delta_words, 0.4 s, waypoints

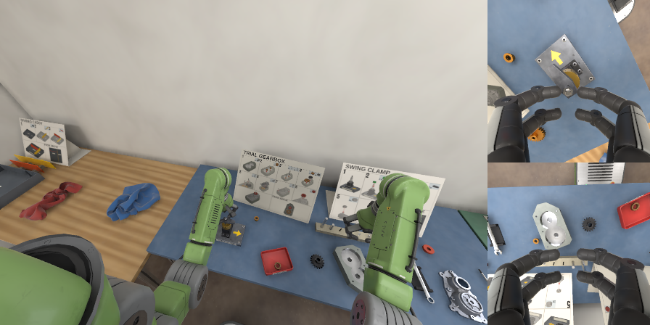R 407 605 280, 0 100 0, -97 0 24, 22, tips 18 -19 131, 18 19 130, -18 19 130, -18 -19 131. L -92 709 414, 0 100 0, -79 0 -61, 21, tips 18 18 130, 18 -18 131, -18 -18 130, -18 18 130. Base. Camera 835, 0 67 74, 100 0 0

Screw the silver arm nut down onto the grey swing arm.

R right 0t500500500i500500500m500500500r500500500 L left 6 near 11 ccw 44 close 9t500495500i500505500m500505500r500495500 B500500500
